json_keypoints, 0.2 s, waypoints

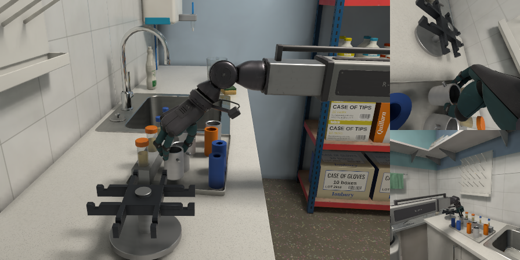R 762 34 98, 21 -27 -94, 79 61 0, 45, tips 16 18 122, 24 78 123, 5 77 123, -8 28 67, -17 30 58. Base. Camera 691 819 465, 2 -93 -37, -100 -2 0
{"arm": {"points": [736.7, 66.0, 210.7, 736.1, 14.2, 97.7, 787.3, 53.7, 97.8], "thumb": [15.9, 17.7, 121.8], "index": [23.8, 77.5, 122.6], "middle": [5.5, 77.3, 122.8], "ring": [-7.9, 27.9, 67.1], "little": [-16.7, 29.9, 58.5]}, "base": [0.0, 0.0, 0.000]}

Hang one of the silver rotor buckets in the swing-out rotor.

{"arm": {"points": [735.8, 76.4, 257.8, 740.0, 28.9, 144.8, 780.0, 60.0, 144.6], "thumb": [17.6, 39.6, 115.7], "index": [22.1, 67.4, 121.4], "middle": [5.4, 63.0, 119.0], "ring": [-8.0, 27.5, 64.9], "little": [-16.7, 30.9, 57.5]}, "base": [-0.4, 0.1, 0.000]}
